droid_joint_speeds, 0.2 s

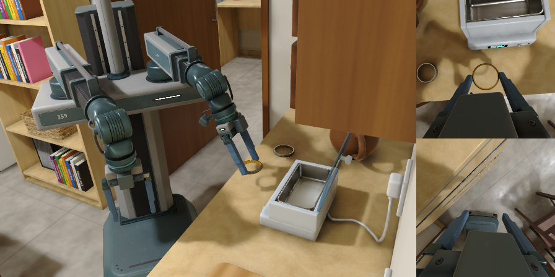R joints -14 75 128 0 -90 14, 636 -20 43, 0 0 -100, 0 -100 0, 80. L joints 8 28 28 -15 -71 40, 572 305 65, 29 30 -91, 71 -70 0, 64. Torso joints 636. Camera 1373 26 625, -85 18 -49, 25 96 -9

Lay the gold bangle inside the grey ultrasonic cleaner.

[0.00, 0.000, 0.000, 0.00, 0.00, 0.00, 0.00, -0.19, -0.041, -0.041, -0.56, 0.41, 0.37, 0.33, 0.000]
